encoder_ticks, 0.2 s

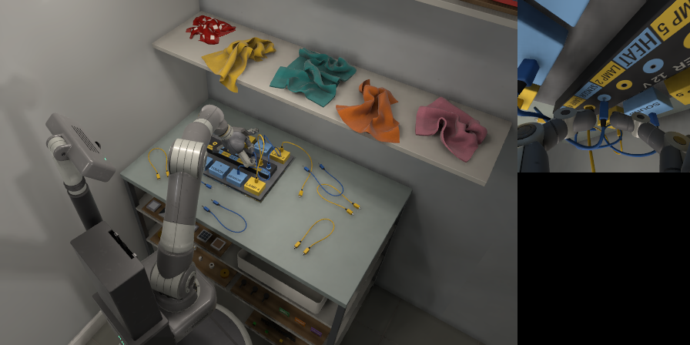R joints -25 25 16 96 -69 69 -4, 634 245 65, 49 -33 -81, 62 78 5, 16, tips 0 -21 158, 30 125 157, 0 18 160, -30 122 159. Torso joints 532. Base. Camera -233 -691 1381, 46 48 -74, 73 -69 0
1764,2332,2229,3145,1267,2832,2000,16,0,-21,158,30,125,157,0,18,160,-30,122,159,532,0,0,2048

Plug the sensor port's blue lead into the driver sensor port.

1871,2336,2285,3077,1457,2842,1806,15,0,-21,158,30,124,157,0,17,160,-30,125,156,532,0,0,2048
